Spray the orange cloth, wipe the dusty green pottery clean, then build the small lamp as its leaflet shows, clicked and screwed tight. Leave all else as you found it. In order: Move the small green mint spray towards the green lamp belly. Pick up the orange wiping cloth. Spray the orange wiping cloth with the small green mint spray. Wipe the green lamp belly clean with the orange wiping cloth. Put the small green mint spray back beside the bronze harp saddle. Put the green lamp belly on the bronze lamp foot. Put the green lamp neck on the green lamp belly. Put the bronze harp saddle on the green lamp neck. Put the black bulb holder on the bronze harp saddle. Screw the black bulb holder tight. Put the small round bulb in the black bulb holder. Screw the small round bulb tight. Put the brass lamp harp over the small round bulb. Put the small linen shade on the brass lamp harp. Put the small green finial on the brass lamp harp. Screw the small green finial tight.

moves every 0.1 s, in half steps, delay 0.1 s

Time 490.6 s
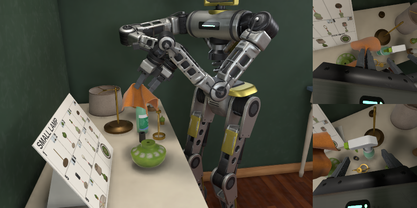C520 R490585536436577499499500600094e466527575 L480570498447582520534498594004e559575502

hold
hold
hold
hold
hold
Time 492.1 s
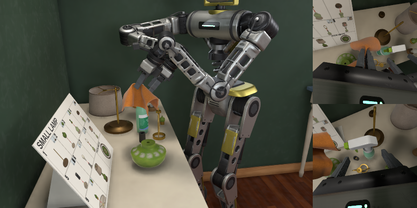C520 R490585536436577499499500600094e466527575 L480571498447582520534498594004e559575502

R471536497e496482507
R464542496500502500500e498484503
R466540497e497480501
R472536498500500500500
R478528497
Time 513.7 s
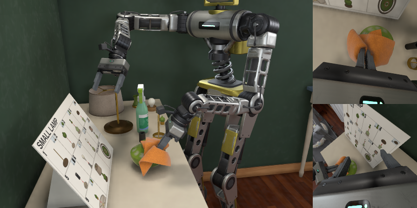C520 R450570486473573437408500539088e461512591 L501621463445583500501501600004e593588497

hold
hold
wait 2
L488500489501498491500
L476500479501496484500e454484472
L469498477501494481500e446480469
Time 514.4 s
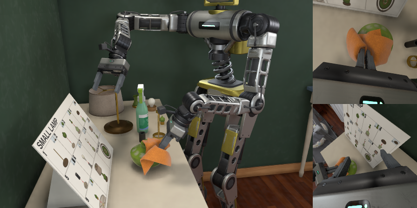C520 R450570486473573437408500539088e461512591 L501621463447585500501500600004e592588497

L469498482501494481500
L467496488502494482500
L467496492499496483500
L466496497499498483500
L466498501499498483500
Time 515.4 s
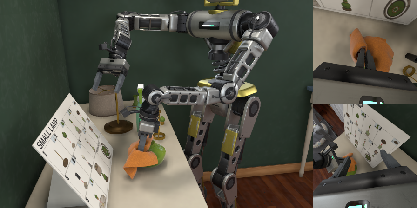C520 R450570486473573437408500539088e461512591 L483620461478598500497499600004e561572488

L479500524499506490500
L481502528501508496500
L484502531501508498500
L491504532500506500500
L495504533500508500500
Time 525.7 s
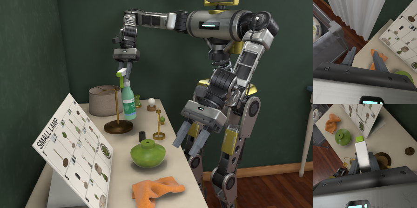C520 R459569532486586451407504536025e466508629 L517586400447573457437500577050e571577484

R381490498503534499500
R380496499502532501500
R382502501501532503500
R382510503501532503500e486500452
R382518503502534504500e488502449
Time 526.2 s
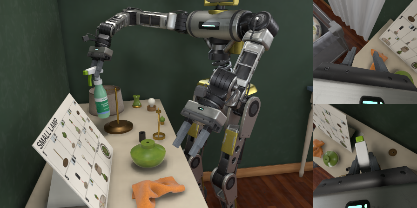C520 R426567531472587460423504563025e463508621 L517586400447573457437500577050e571577484

R384526504501534506500e487514441
R396538505499536509500e488520439
R412546506498538511500
R445552504499528509500
R474554502501516506500
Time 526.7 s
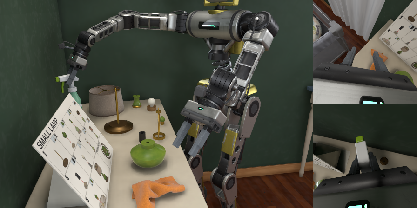C520 R396576532455585472448501585025e460512605 L517586400447573457437500577050e571577484

R493546500501506503500
R500538500
R502526501
R503518499
R503508499
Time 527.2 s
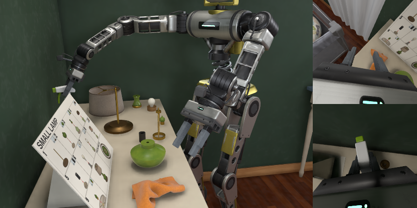C520 R393588532451584475454500589025e460518601 L517586400447573457437500577050e571577484

hold
hold
hold
R500500500500500500535
hold
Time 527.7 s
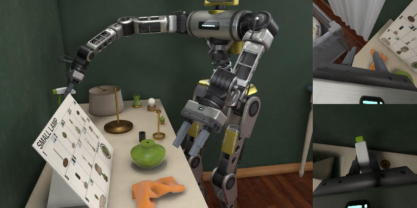C520 R393589532451584475454500589025e460518600 L517586400447573457437500577050e571577484

hold
hold
hold
hold
hold
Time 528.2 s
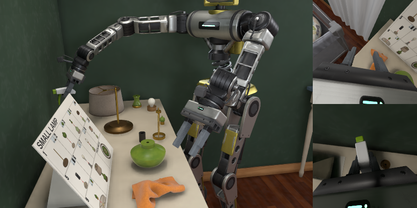C520 R393589532451584475454500589037e460519600 L517586400447573457437500577050e571577484

hold
R507490504
R518470509
R527452513500500500525
R534444513500496500500e504462541
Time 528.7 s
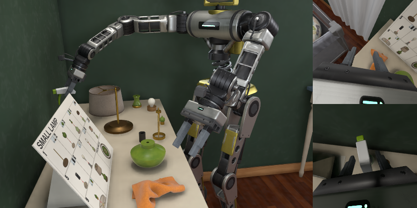C520 R395586533451584475454500589060e460517603 L517586400447573457437500577050e571577484

R550446504502488501500e505464539
R571450487506476502500e507470536
R586464468506468502500e506476521
R593480451504470501500
R595498441504474501500
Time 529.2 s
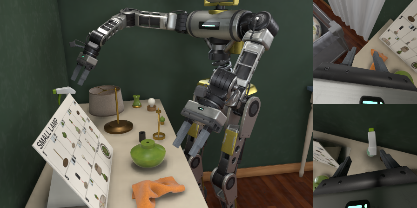C520 R411573531454584470441497580085e461508613 L517586400447573457437500577050e571577484

R592508434503478502500
R589516435502480501500
R588518433501482498500e496498445
R586520432501484498500e498498438
R584524431500484500500e500506435
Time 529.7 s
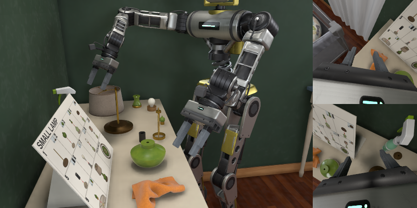C520 R436575514460584463425494566085e461507603 L517586400447573457437500577050e570577484

R584530431500484500500
R582530432498484499500
R580532431498486499500
R580534431498486499500
R580538431499486497500
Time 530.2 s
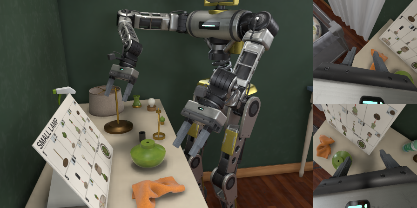C520 R459582495466584458417494555085e462511584 L517586400447573457437500577050e571576484

R577540431498486499500
R576544433497484498500e528528432
R575546435495484497500
R568550442494484498500
R557556454492482497500
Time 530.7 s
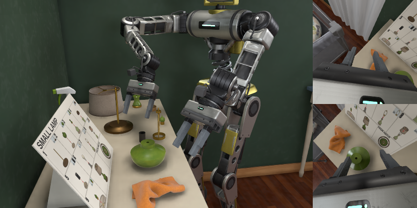C520 R481594477474584452410497543085e470519564 L517586400447573457437500577050e571576484

R538552472492486497500
R517544489
R504528498498498499500
R497514501
R497504501
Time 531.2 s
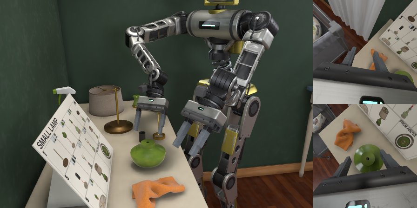C520 R490606470481582446406500534085e475529559 L517586400447573457437500577050e571576485

hold
hold
R499522502
R496544502
R496552502
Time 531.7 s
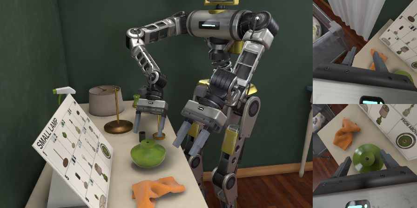C520 R490610470481582446406500534085e475531559 L517586400447573457437500577050e571576484

R499548502
R499538502
R500526500
R500514500
hold
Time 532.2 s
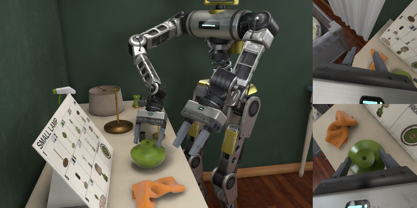C520 R489621470481582446406500534085e478538558 L517586400447573457437500577050e571576484

hold
R500500500500500500460
R500500500500500500460
R500500500500500500463
hold
hold
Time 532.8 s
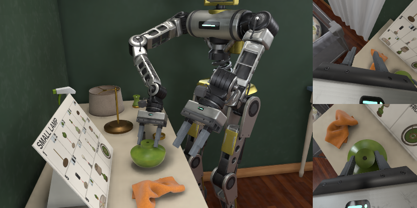C520 R489621470481582446406500534057e478538558 L517586400447573457437500577050e571576484

hold
R499474502
R497446505500504500500
R492416512502516501500
R491402528503528499500
R484398542502534501500
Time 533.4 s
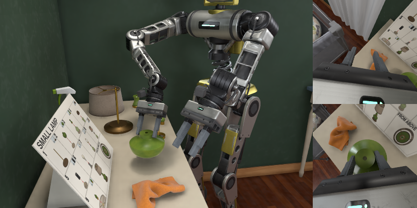C520 R488609473476583449409499542057e475532559 L517586400447573457437500577050e571576484

R481400550502536501500
R479404556503538499500e477442531
R479408563503536499500e479442532 Le499502497
R478414569500536500500e481446540
R477418574500536500500e483452544 Le499504497
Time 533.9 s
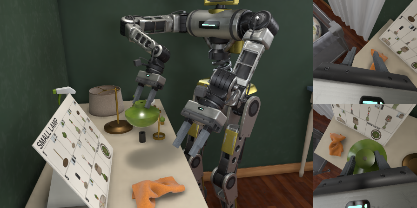C520 R483584489461584462428498569057e468517567 L517586400447574457437500577050e571576485

R477418578502534501500e483454547
R476424583499534502500e486456550
R474436589499534502500e488464557
R469438590499534502500e490464565
R468444594498536503500
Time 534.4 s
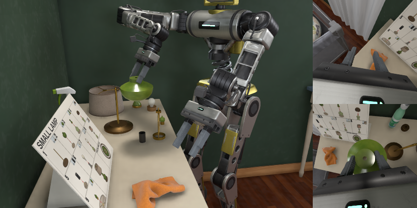C520 R476565511451584477454498589057e463505581 L517586400447574457437500577050e571576484

R468456594497538505500
R469486583497534505500
R469512564497526505500
R476526539498516503500
R487524520 L500500500
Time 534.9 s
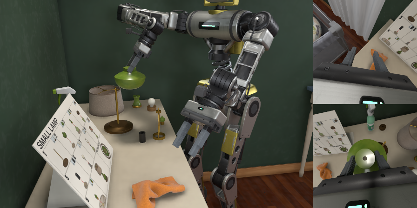C520 R467561532444582490481499598057e461503598 L517586400447573457437500577050e571577484

R494514508
hold
hold
hold
R483496518
R464496536498500499500
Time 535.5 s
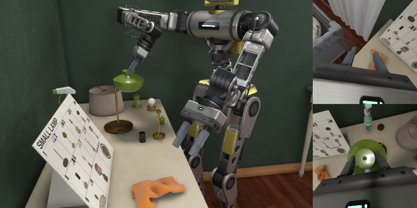C520 R466564534443582490482500598057e461505600 L517586400447573457437500577050e571577484

R453498548499500497500
R452498550501500498500
R452498550501500498500
R453496548501500498500e518502567
R462496539e516500552
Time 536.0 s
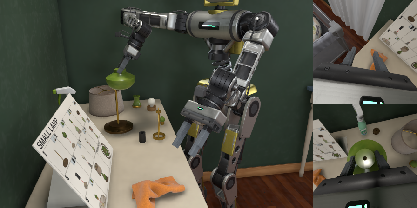C520 R453565546445583490482500598056e463507619 L517586400447573457437500577050e571577484

R472496527
R487500516
R497502505
R503508499
R501514498
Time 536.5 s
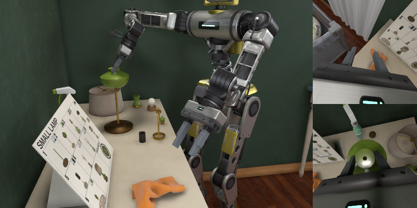C520 R447565552446583490482500598056e465508628 L517586400447573457437500577050e571576484

R501524498
R502534501
R502546501499500497500
R502556501
R503560499500500500500
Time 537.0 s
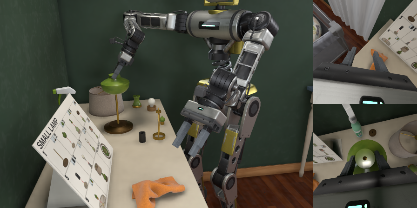C520 R447574552446584490482500598056e465512627 L517586400447573457437500577050e571576484

R503560499
R503558499e493518481
R502560501
R502558501
R502560501
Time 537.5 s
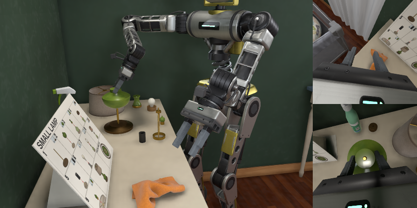C520 R447592552446584490482500598056e463518622 L517586400447573457437500577050e571577484

R502560501
R502558501
R502552501
R502546501
R502532501
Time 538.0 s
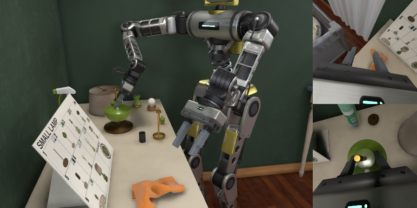C520 R447609552446584490482500598056e462526618 L517586400447573457437500577050e571577484

R500516500
R500504500
hold
hold
R500502500500500500528
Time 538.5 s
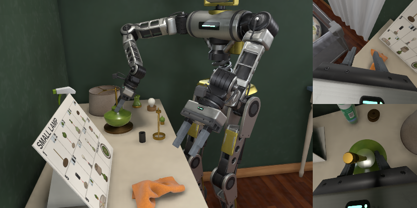C520 R447614552446584490482500598056e462529616 L517586400447573457437500577050e571577484

hold
hold
hold
R509490501
R521470504
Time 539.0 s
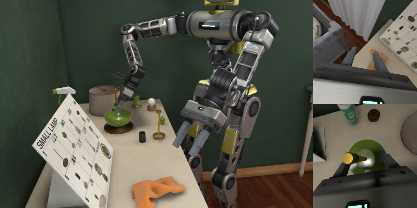C520 R447614552446584490482500598084e462529616 L517586400447573457437500577050e571577484

R531452508503502499487e499476509
R536446512506504499500e498472503
R536452522514508497500
R533462534525516495500
R528468545529522496500
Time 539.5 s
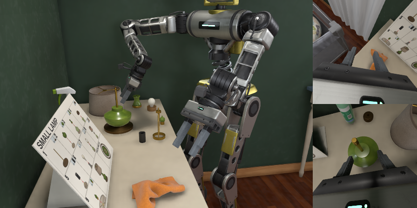C520 R456602556447585499487493599071e462523618 L517586400447573457437500577050e571576484

R523472556530528498500
R515474568528532504500
R510478579527536511500
R506486593523542516500
R501494607517546521500
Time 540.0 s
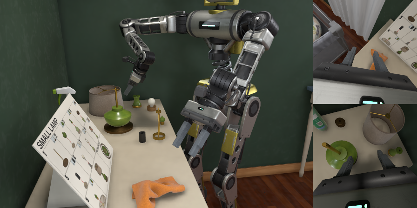C520 R460595574449578536517468593071e461522614 L517586400447573457437500577050e571576484

R499502613509548523500
R499512613502548526500
R502520612497548527500
R506526610494548527500e528500569
R510532608489546527500
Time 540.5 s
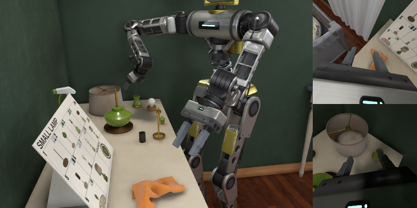C520 R460597605456566560563475574071e466525630 L517586400447573457437500577050e571576484

R513538603486544524500
R518540596484542521500
R518540582485536519500
R514538558489526512500
R508536527494512506500
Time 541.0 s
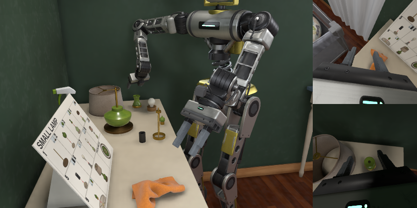C520 R464608631467566567589498546071e476524647 L517586400447573457437500577050e571576484

R503526507
R500512500500500500500
R498504499
hold
hold
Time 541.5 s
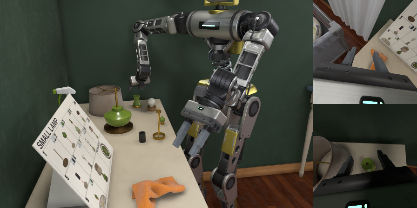C520 R464613633468567567590500543071e477525647 L517586400447573457437500577050e571576484

hold
R501522498
R499542497
R498550499e488530475
R500548500e495534482
R501538498e497528486
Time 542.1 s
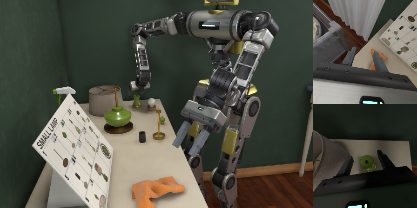C520 R464621632468567567590500543071e474529643 L517586400447573457437500577050e571576484

R501526498
R500514500
hold
hold
R500498500501500498460
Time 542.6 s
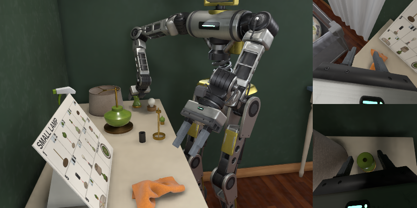C520 R464626632468567567590500543071e474534641 L517586400447573457437500577050e571577484

hold
hold
hold
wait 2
R499472494
R499444487500498500500
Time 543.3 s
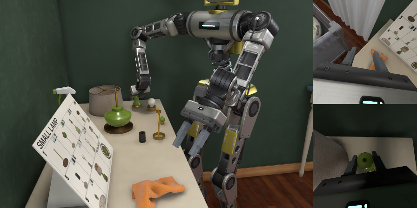C520 R464626632468567567590499543043e474534641 L517586400447573457437500577050e571577484

R497426462500494500500
R493420435503488499500
R491420420504486498500
R493424413502484497500
R494424412501482498500e471490454
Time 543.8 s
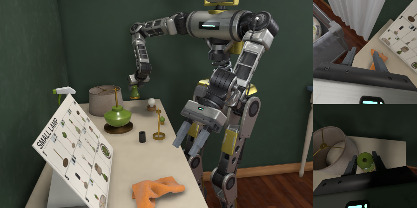C520 R463605617463567565586498551043e473529642 L517586400447573457437500577050e571577484

R494424412501480498500
R496428413502480497500e465476433
R499432415502480497500e461454421
R498432412501478498500e465440412
R501430409501474498500e474436413 Le501498498
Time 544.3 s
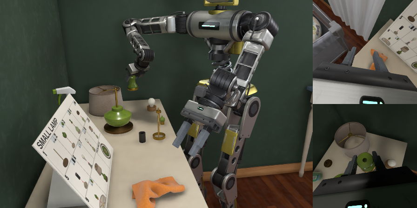C520 R462585593453567557574495567043e464522626 L517586400447573457437500577050e571577484

R503430406501470498500e483430414
R503434401499466497500e496414408
R506440398498460499500e509404407
R507444399497454501500e514420428
R506460412496450502500e512456457
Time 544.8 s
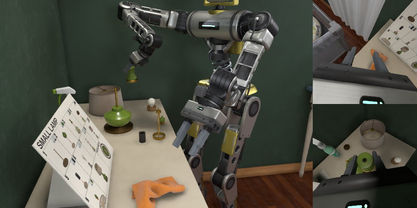C520 R464567566438568539549494587043e462500601 L517586400447573457437500577050e571577484

R502480429493448503500e508476484
R494502451493454503500
R488516471494464506500
R484526487495478504500e493524514
R483530496e491530513
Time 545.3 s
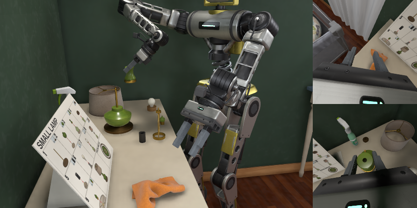C520 R463566551426567508510500599043e463494596 L517586400447573457437500577050e571577484

R487522501
R494510501
hold
hold
hold
R479500503
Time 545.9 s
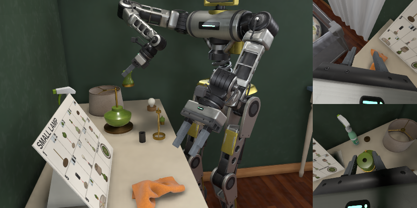C520 R460570551426567506509500600043e462499598 L517586400447573457437500577050e571577484

R456500504
R443500506
R443500506e499508545
R453498505e499518538
R466500504e499516526
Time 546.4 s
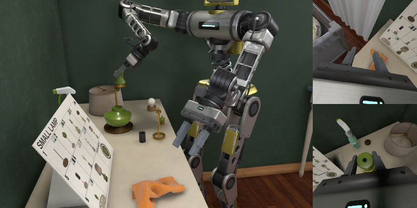C520 R449570552426567506509500600043e462499606 L517586400447573457437500577050e571577484

R484502502
R496504499
R501510498
R502518501
R500526500
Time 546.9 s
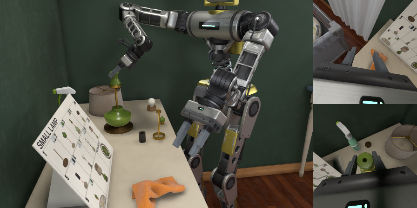C520 R445571552426567506509500600043e462502609 L517586400447573457437500577050e571577484

R500534500e494528494
R500546500e493542496
R502558501
R501562498
R501560498e496550495
